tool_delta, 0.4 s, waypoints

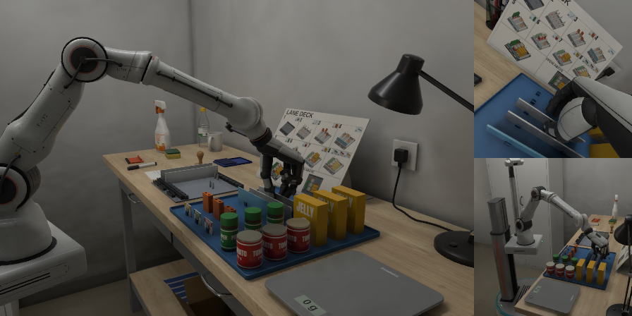R 122 376 1099, -1 100 0, 87 1 50, 20, tips 22 46 177, 34 87 179, 9 87 178, -14 57 94, -30 55 84. Base. Camera 423, 0 23 97, 100 2 0

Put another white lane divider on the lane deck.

R500496501500500500486t500506500i500490499m500491500r500500499l500500499 B500500500
